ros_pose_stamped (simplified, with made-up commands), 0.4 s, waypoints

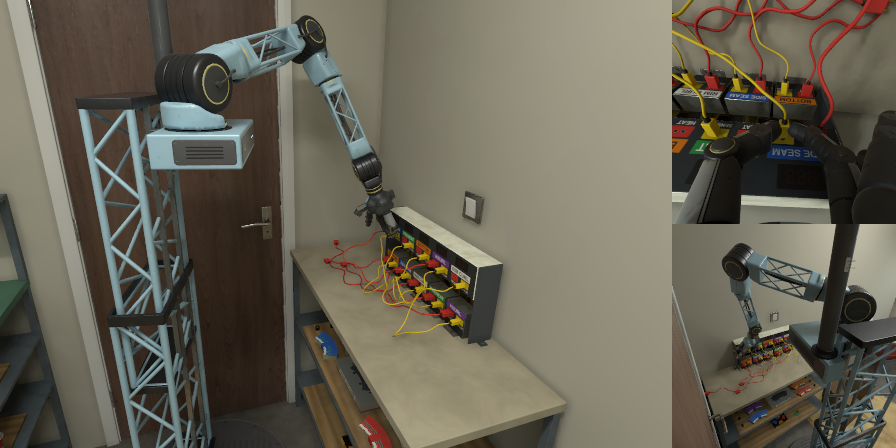R 649 344 186, 38 10 -92, -26 96 -1, 7, tips 0 -15 175, 30 121 160, 0 15 177, -30 117 164. Base. Camera 285 -1076 737, 11 94 -34, 99 -11 2
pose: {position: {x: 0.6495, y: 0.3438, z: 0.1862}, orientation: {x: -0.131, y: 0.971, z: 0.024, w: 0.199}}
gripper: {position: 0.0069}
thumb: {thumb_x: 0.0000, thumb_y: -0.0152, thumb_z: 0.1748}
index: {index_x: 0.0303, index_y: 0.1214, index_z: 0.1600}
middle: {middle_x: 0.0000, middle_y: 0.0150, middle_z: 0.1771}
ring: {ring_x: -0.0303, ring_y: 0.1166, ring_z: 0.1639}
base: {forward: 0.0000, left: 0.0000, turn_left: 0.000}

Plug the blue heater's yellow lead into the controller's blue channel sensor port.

pose: {position: {x: 0.6667, y: 0.3480, z: 0.1839}, orientation: {x: -0.131, y: 0.971, z: 0.025, w: 0.201}}
gripper: {position: 0.0000}
thumb: {thumb_x: 0.0000, thumb_y: 0.0080, thumb_z: 0.1635}
index: {index_x: 0.0303, index_y: 0.1212, index_z: 0.1600}
middle: {middle_x: 0.0000, middle_y: -0.0215, middle_z: 0.1567}
ring: {ring_x: -0.0303, ring_y: 0.1215, ring_z: 0.1591}
base: {forward: -0.0003, left: 0.0000, turn_left: 0.001}
